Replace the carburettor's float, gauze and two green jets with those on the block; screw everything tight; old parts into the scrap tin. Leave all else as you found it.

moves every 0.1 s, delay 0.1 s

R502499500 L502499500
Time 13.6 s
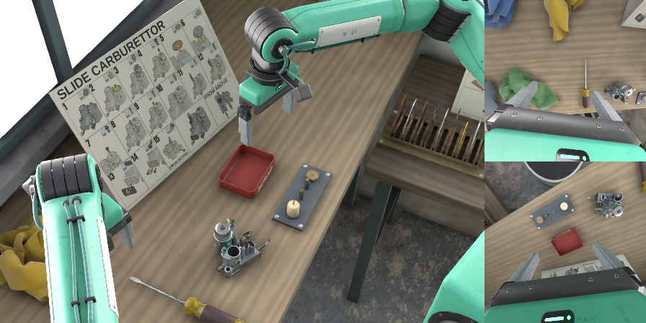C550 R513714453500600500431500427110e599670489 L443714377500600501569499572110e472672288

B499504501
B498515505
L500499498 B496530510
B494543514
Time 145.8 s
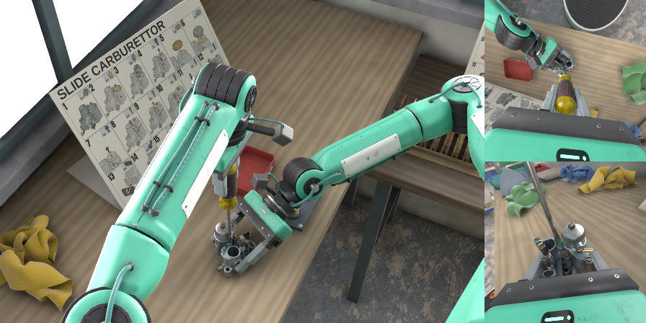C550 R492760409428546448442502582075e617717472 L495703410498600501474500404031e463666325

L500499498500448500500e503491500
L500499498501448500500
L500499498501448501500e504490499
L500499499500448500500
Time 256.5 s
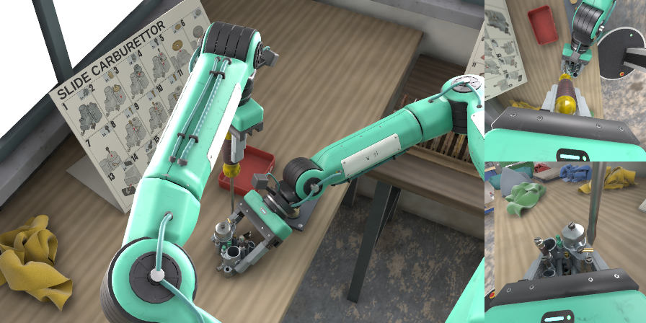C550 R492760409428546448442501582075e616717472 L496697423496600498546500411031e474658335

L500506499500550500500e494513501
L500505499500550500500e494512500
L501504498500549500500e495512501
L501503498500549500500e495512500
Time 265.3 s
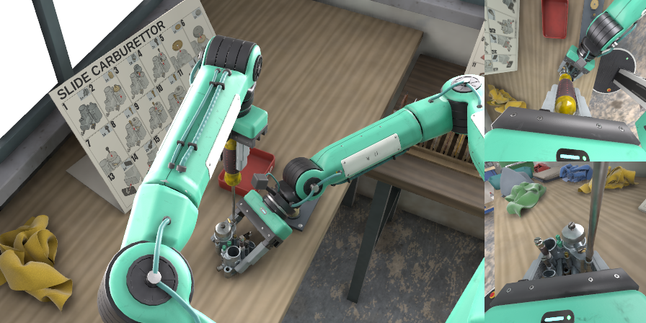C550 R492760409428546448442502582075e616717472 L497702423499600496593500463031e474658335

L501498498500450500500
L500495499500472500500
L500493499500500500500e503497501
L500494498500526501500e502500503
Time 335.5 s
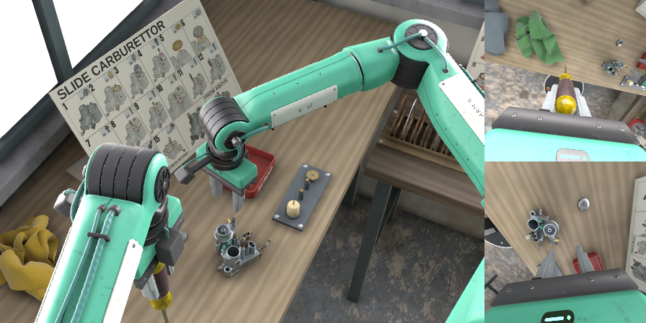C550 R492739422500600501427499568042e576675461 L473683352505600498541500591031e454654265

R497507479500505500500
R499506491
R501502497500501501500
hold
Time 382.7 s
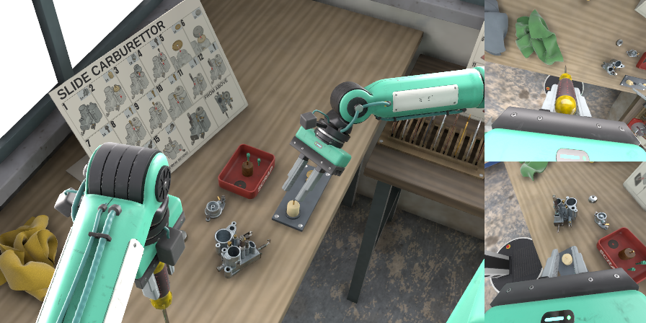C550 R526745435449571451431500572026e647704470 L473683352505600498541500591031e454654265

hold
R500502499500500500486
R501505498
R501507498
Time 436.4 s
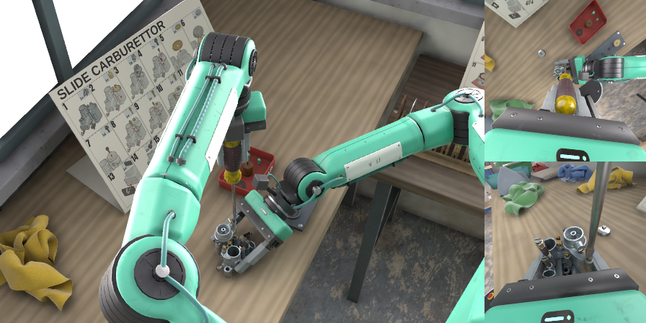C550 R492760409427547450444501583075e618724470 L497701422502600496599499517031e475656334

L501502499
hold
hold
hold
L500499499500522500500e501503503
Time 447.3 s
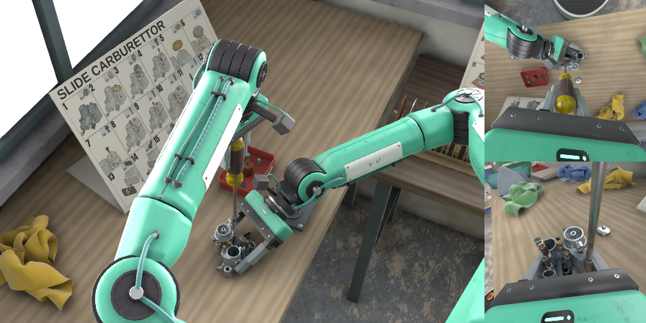C550 R492760409427547450444500583075e618724470 L497702423497600505416500446031e469668335

L501499498499549499500
L501496498499528499500
L500493499500501500500
L500493499500474500500
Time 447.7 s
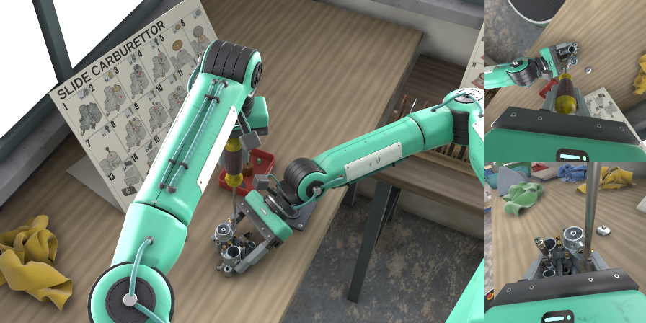C550 R492760409427547450444500583075e618724470 L497701423500600505401500484031e468669335

L500497498500456500500e504491501
L500499498500449500500
L499499498501448501500
L500498498500448501500e505492501
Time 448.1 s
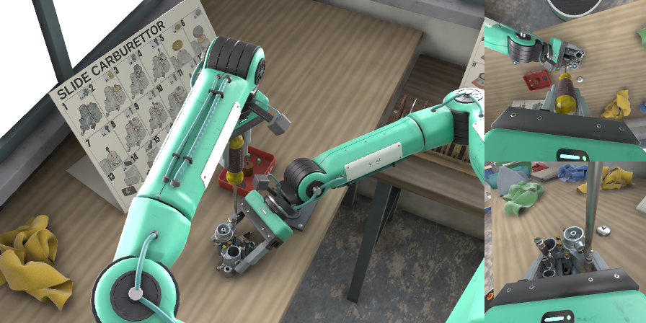C550 R492760409427547450444500583075e618724470 L497700423496600504436500423031e470666335

L500498498500448500500
L500499498500447500500e506491502
L500500498500448500500
L500499498500448500500e506493503
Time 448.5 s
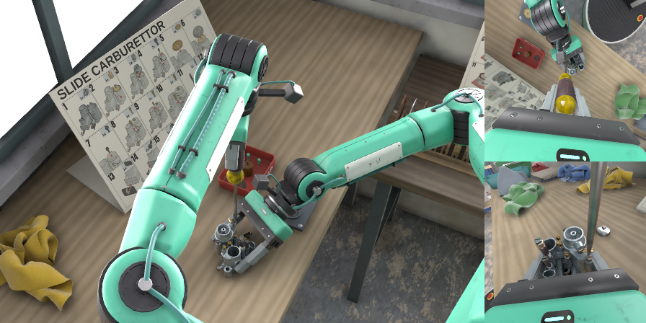C550 R492760409427547450444500583075e618724470 L497700423495600500509500400031e472662335

L500499498500447500500
L501499498500447500500e506493503
L501500498500448500500
L501500498500448500500e504494501
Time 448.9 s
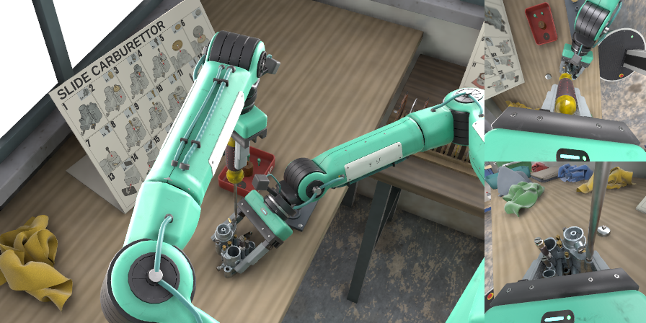C550 R492760409427547450444500583075e618724470 L497701423497600496577500436031e474659336

L501499498500448500500
L501499498500448500500e504493500
L501500499501451500500
L500500499501469500500
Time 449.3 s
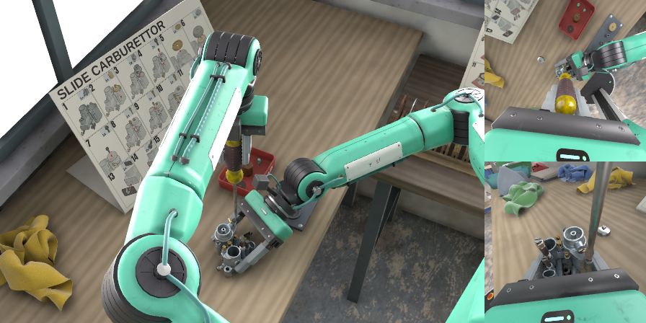C550 R492760409427547450444500583075e618724470 L498701423501600495600499508031e475655335

L500500498500489500500
L499500497
L498500497
L498500497
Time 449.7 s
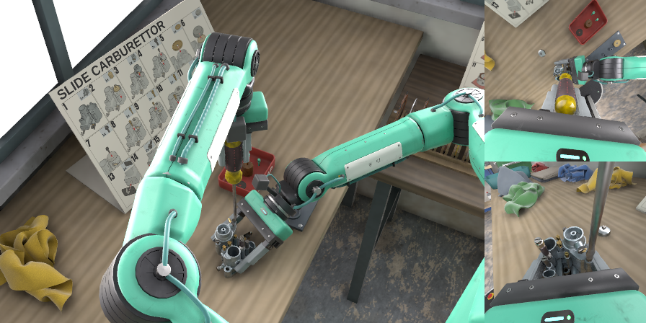C550 R492760409427547450444500583075e618724470 L497701422502600495598499517031e475655334

L498500497
L500501498
L501501499
hold
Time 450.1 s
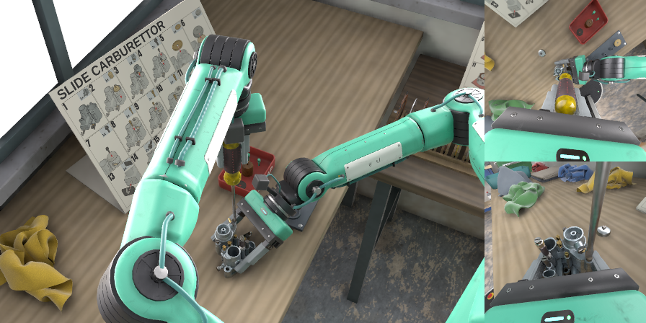C550 R492760409427547450444501583075e618724470 L497702422502600495598499517031e475656334

L501500499
hold
hold
L500500499500522500500e500505503
L500499499500544500500
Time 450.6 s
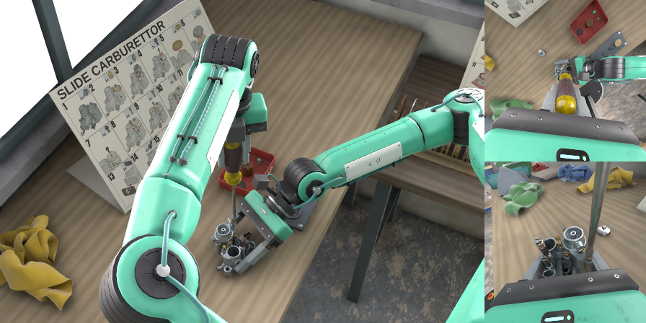C550 R492760409427547450444501583075e618724470 L497702422501600495599500513031e475656335

L500499499500553500500e498509504
L500499499500554500500
L500499499500554499500e497509501
L500499499500553499500
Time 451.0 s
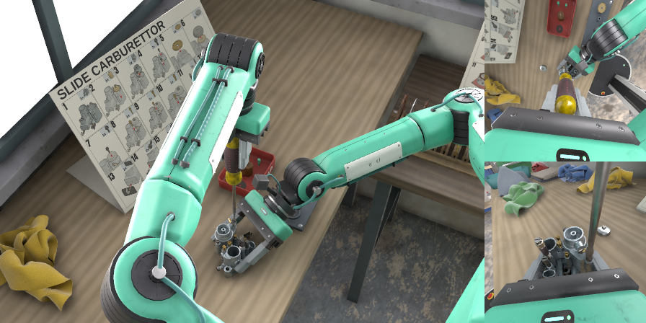C550 R492760409427547450444500583075e618724470 L497702422496600496579500439031e474659336

L500499499500553499500e496508500
L501500499500554499500
L501500499500554499500
L501500499500554499500e495510500
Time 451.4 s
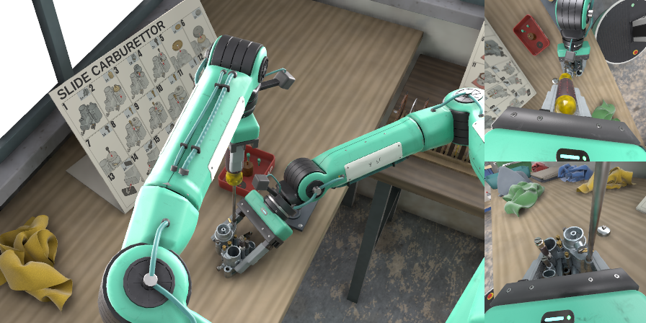C550 R492760409427547450444500583075e618724470 L497702423494600500511500401031e472663335

L501499499499554498500
L501499499499553499500e496509500
L500500499499553499500
L500500499500554500500
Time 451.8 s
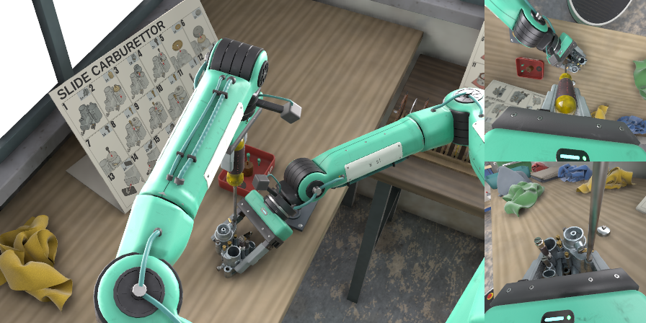C550 R492760409427547450444500583075e618724470 L497702423496600504436500423031e469667335

L501500499500554500500e497510501
L501499499500549500500
L501496498500528500500
L500493498500501500500
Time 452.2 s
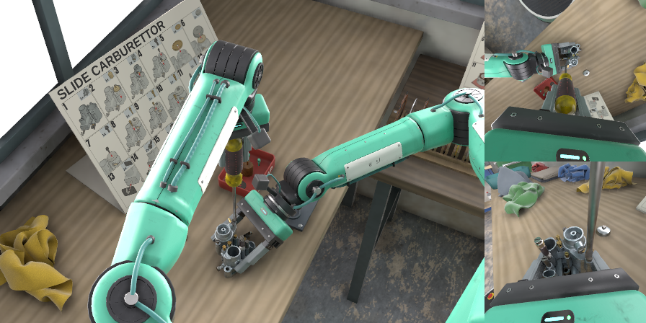C550 R492760409427547450444500583075e618724470 L497702423499600505401500486031e468670335

L500493498500474500500e503493500
L501497499500457500500e504491500
L500499499500449500500
L499499499500448500500e505492502
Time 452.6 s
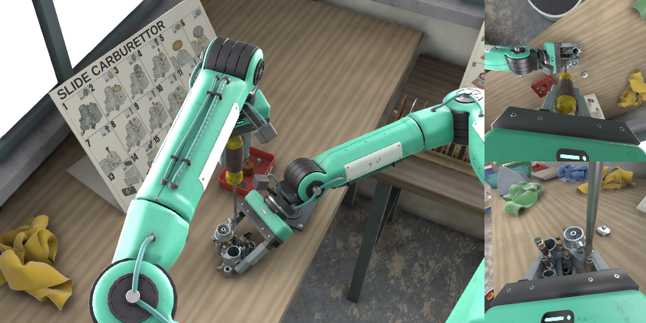C550 R492760409427547450444500583075e618724470 L497700423497600504416500446031e470666335

L499498498500448500500
L500498497500447500500
L500499497500447501500e506492502
L500499498500448501500
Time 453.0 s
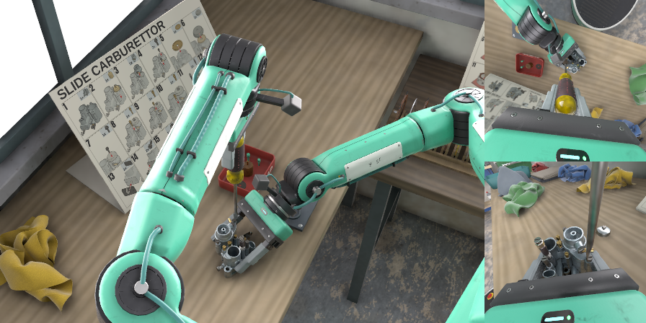C550 R492760409427547450444500583075e618724470 L497700423495600501480500402031e472663335

L501498498500448500500e506492502
L501499498500448500500
L501500498501448500500e505494502
L501501498501447500500
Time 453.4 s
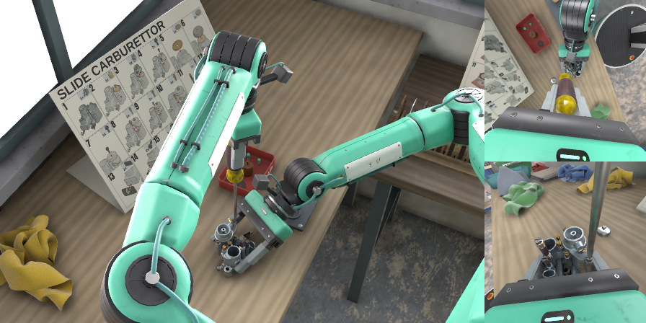C550 R492760409427547450444500583075e618724470 L497700423496600497555500416031e474659336

L500500498500447500500e504494501
L501499498500448500500
L501499498500448500500e504493500
L501500498500451500500
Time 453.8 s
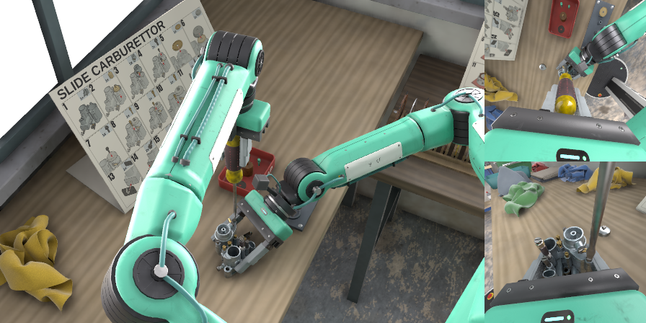C550 R492760409427547450444500583075e618724470 L498701423499600495598500480031e475656335

L500500499500469500500
L500500499
L499500498
L498500497501500500500
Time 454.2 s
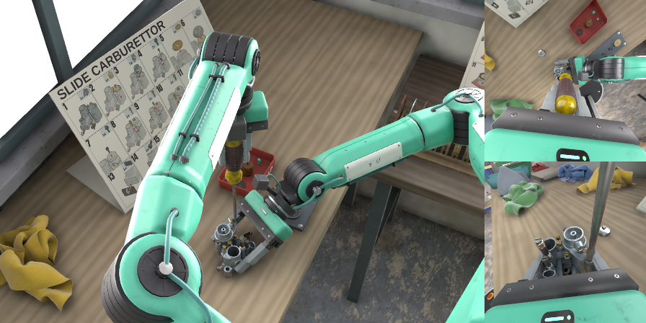C550 R492760409427547450444500583075e618724470 L498701423501600495599500517031e475655335

L498500497
L498500497
L500501498
L501502499
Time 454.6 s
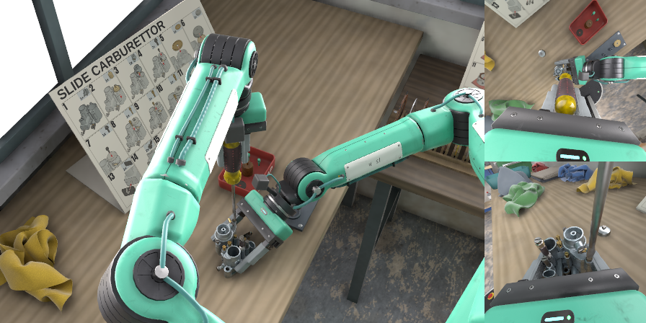C550 R492760409427547450444500583075e618724470 L497702422502600496598499517031e474656334

hold
hold
hold
L501500499500522500500e501504504
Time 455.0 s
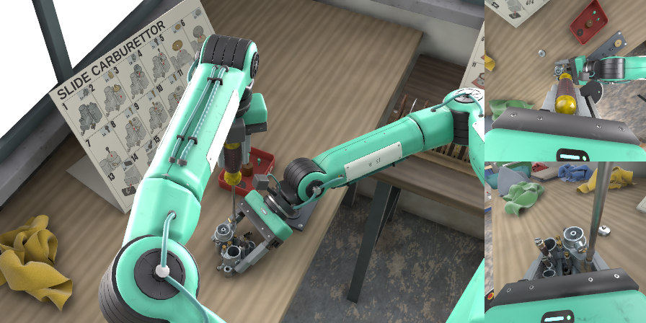C550 R492760409427547450444501583075e618724470 L497702422501600495598500517031e475656334

L501499499500544500500
L501499499500553500500e499509505
L500499499500554499500
L500499499500554499500e496510502
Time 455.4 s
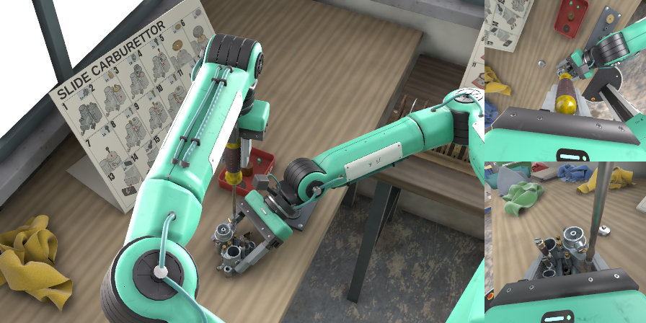C550 R492760409427547450444501583075e618724470 L497702422497600496590501457031e474659335

L500499499500554499500
L501499499500554499500e496509501
L501500499500553499500
L501500499500553499500e496508501
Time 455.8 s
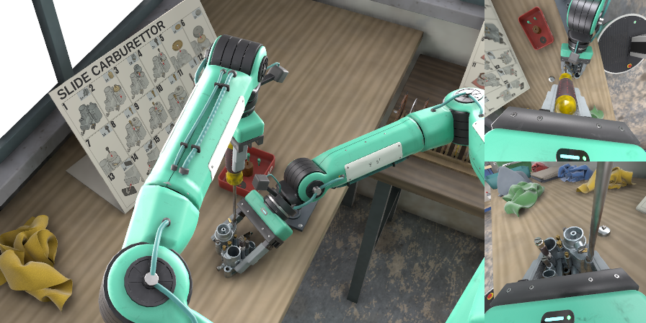C550 R492760409427547450444500583075e618724470 L497702423494600499530501405031e472662335

L501500499499554499500
L501499499499554499500
L501500498499554499500e494512498
L501500498500553498500
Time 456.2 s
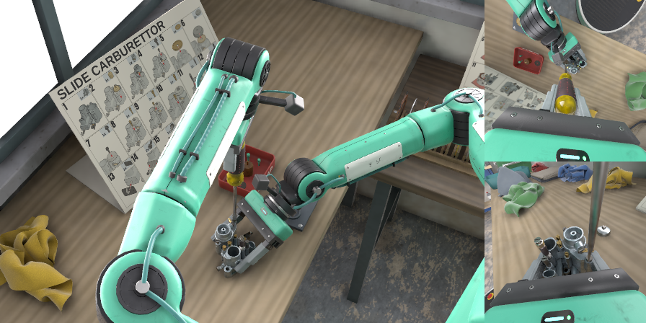C550 R492760409427547450444500583075e618724470 L497702423495600503452500412031e470666335

L501500498500553499500e496510501
L501500499499554500500
L501499499499550500500
L500496498500527499500
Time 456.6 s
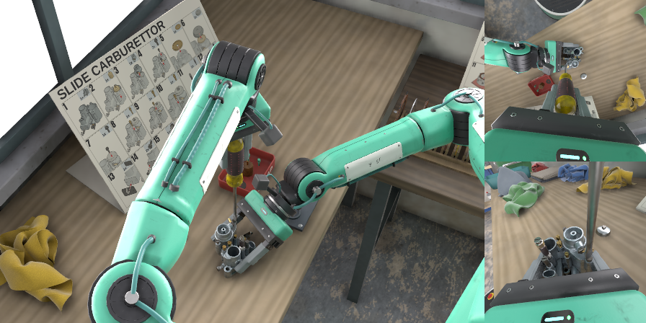C550 R492760409427547450444501583075e618724470 L498702423498600506404500473031e468670335

L500493498500500499500e502496501
L500494498500475500500e504491501
L501497498500457500500e504491501
L500499499500449500500
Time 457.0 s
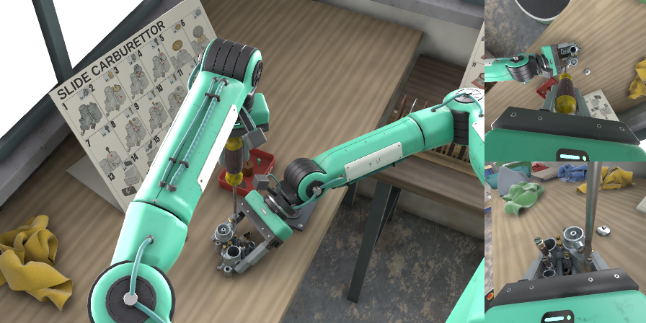C550 R492760409427547450444500583075e618724470 L498700423498600505407500463031e469667334

L499498499500447500500e505492502
L500498498500448501500
L500498497500448501500e506492502
L500499498500447500500
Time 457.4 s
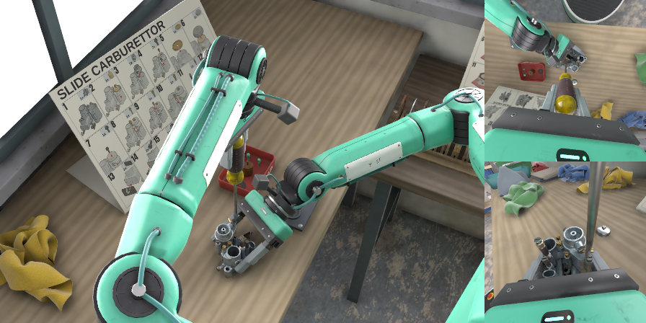C550 R492760409427547450444500583075e618724470 L498700423495600502460500408031e471663335

L500499498501447500500e505493502
L500499498500448500500
L500499498500448500500e506493502
L501500498500448500500
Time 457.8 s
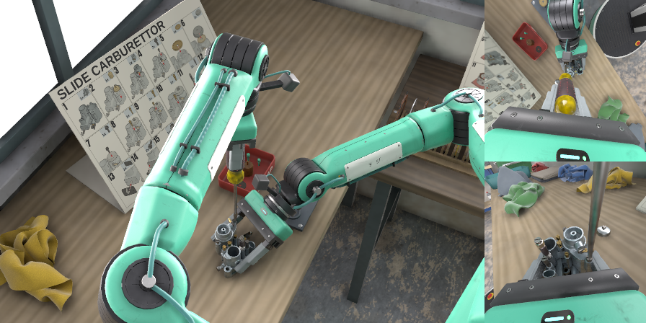C550 R492760409427547450444500583075e618724470 L497701423495600498538500407031e473660336

L501500498500447500500e505493501
L501500498500447500500
L501499498500447500500
L501500498500448500500e503494500
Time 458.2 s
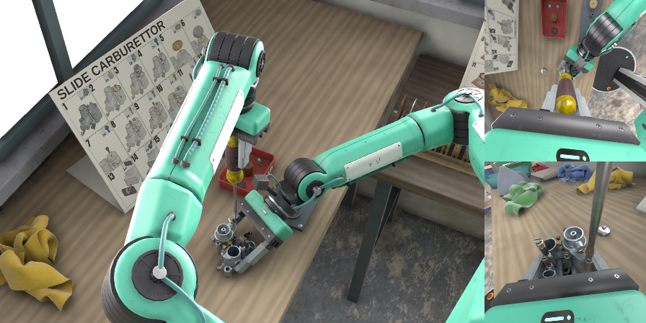C550 R492760409427547450444500583075e618724470 L498701422498600495592500462031e475658336

L500500499501452500500
L500500499501469500500
L500500498
hold
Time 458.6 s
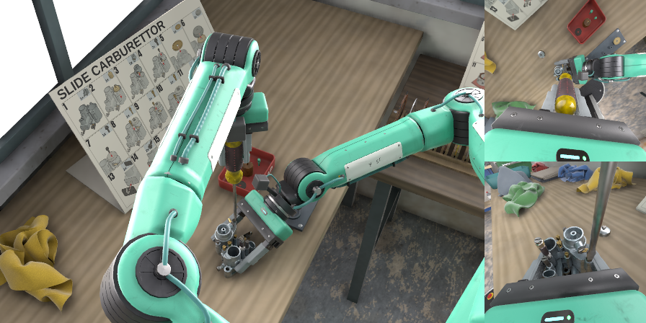C550 R492760409427547450444500583075e618724470 L498702423501600495598499517031e475656335

L499500497
L498500497
L497500497
L499501498
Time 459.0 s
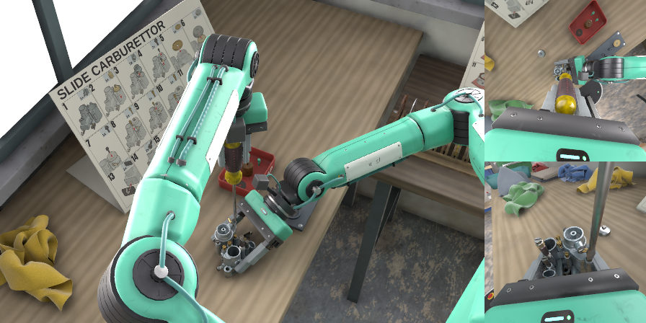C550 R492760409427547450444501583075e618724470 L497702422502600496599499517031e474656334

L501502499
hold
L501502499
hold
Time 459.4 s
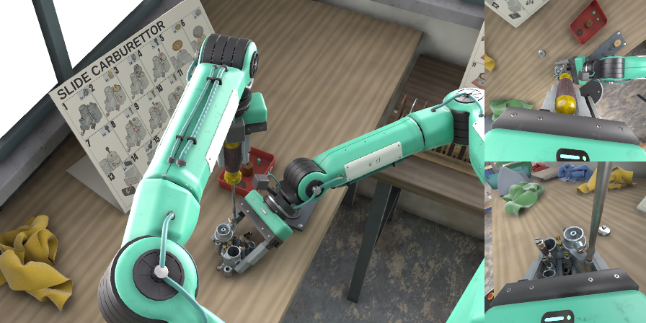C550 R492760409427547450444501583075e618724470 L497702422501600496598499517031e474656334

hold
L501500499
L501498500
L502498500
L502498498500500500500
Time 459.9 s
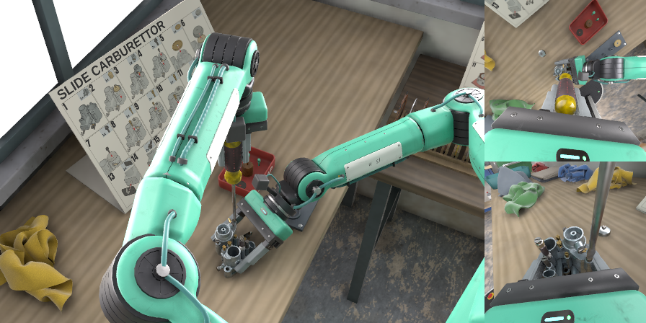C550 R492760409427547450444500583075e618724470 L498701423501600495599499517031e475656335

L501499498
L500499498
L499500498
L498500497
